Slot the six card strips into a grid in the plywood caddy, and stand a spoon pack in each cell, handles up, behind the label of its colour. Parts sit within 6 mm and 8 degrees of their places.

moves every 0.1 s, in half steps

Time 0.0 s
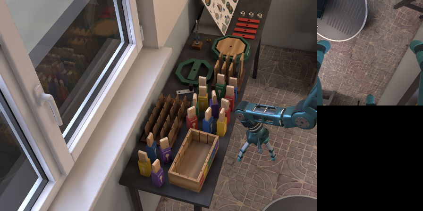C547 R570878519500600500416500555148t500416653i573542653m427542653e606793495

hold
R496498498502492506500t500506500i495497500m505497500
R490496497503478514500t500512500i490494500m510494500
R488490493503460520500t500511500i490494500m510494500
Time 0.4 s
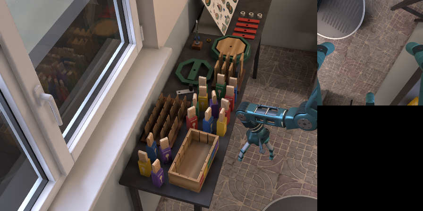C547 R569877519493600501411494546133t500425653i565537653m435537653e608794494

R485484489504446526500t500508500i491495500m509495500
R487478483506436526500t500506500i491495500m509495500
R491474479507432524500t500505500i491495500m509495500
R491472477505428522500t500506500i491495500m509495500
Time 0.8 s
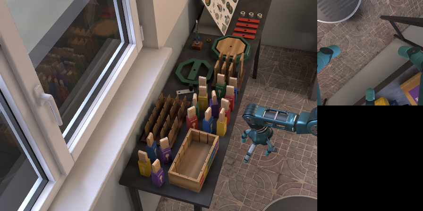C547 R566873515476597497403476501111t500433653i554531653m446531653e617796487

R491470475505428518500t500507500i491495500m509495500
R488470473505426514500t500508500i490494500m510494500
R482470471505426512500t500508500i490494500m510494500
R474470470505426512500t500508500i490494500m510494500
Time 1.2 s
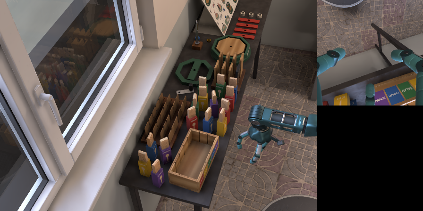C547 R562866509470594486419467451086t500443653i542524653m458524653e625796483

R470470468503426510500t500508500i490494500m510494500
R464468464503426510500t500508500i489494500m511494500
R460466462504426508500t500510500i489494500m511494500
R460462460506426508500t500512500i489493500m511493500
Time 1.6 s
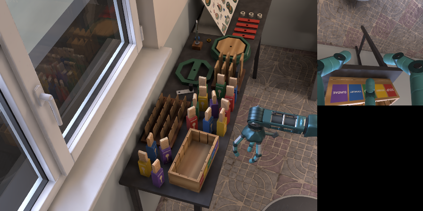C547 R555859501476593474458465416059t500455653i529517653m471517653e625796483

R462458458506424506500t500512500i489493500m511493500
R469454454506426506500t500513499i494497499m506497499
R471448452508426504500t500513499i494497499m506497499
R475442448510426505500t500513500
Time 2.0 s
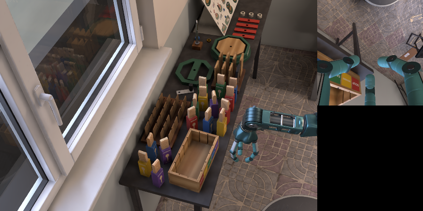C547 R549851493486594469502469405036t500470652i521512652m479512652e623796484

R477438449510426505500t500503499i494497498m506497498
R477438449510426507500t500511495i482490491m518490491
R475440448512426507500t500502500i500500501m500500501
R471444448514426507500t500510497i492496496m508496496
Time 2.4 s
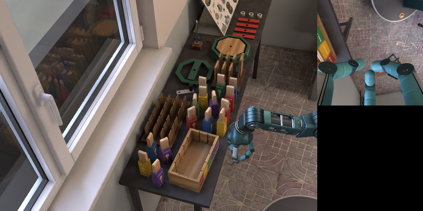C547 R544836481500597475558480421015t500480651i512507650m488507650e618796484

R469448448514428507500t500496502i509505504m491505504
R465450450516428507500t500498502
R463454448517428509500
R461458448517430509500
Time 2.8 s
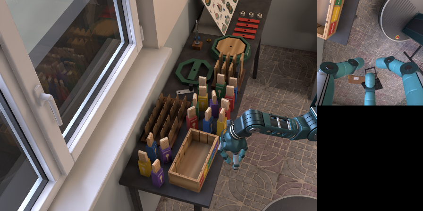C547 R537826470504599489591492459025t500479652i518510652m482510652e610795482

R463460450515436509500
R469466456513446509500
R476476466511460509500
R485484479508474506500
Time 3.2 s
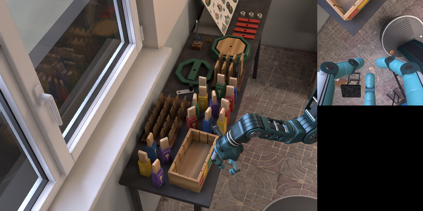C547 R530820462500600500600500493026t500479652i518511652m482511652e604794479

R492494492
R498498498
hold
hold
B500500498
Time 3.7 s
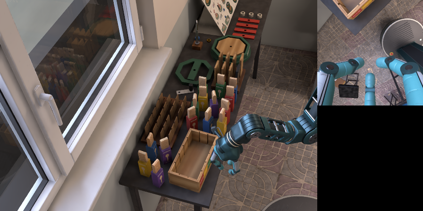C547 R530819461500600500600500495026t500479652i518511652m482511652e603793478

B501500493
B502500485
B503500477
R500500504 B504500470
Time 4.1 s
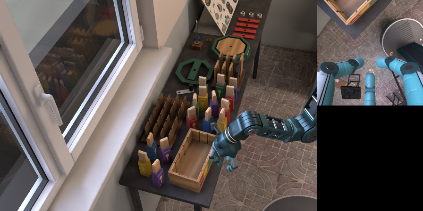C547 R529819467500600500600500490026t500479652i518511652m482511652e603793480

B506500463
B507500456
B508500450
B508500444
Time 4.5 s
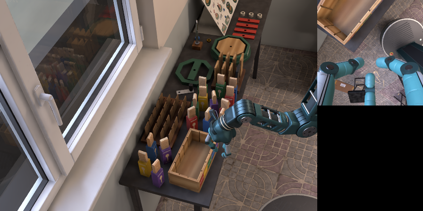C547 R527819483500600500597500477026t500479652i518511652m482511652e602793486

R500500502 B509499438
B510499433
B511499429
B511499425
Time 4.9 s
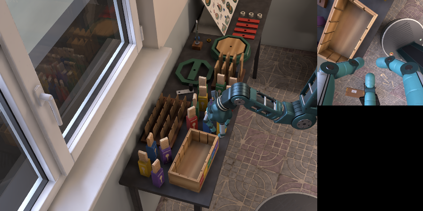C547 R528819508500600500591500459026t500479652i518511652m482511652e602793495

B511499421
B512499418
R502500500 B513499415
B513499413
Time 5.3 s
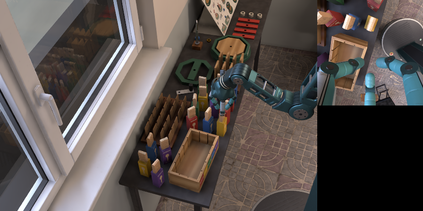C547 R535820537500600500578500438026t500479652i518511652m482511652e604793507

B513499413
B513499412
B513499412
B513499413
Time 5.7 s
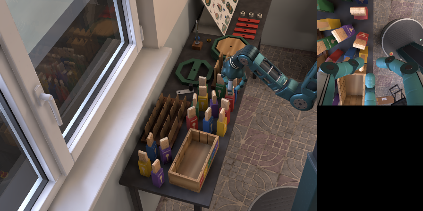C547 R550820565500600500560500420026t500479652i518511652m482511652e609793518

B513499414
B512499417
B512499419
B511499423
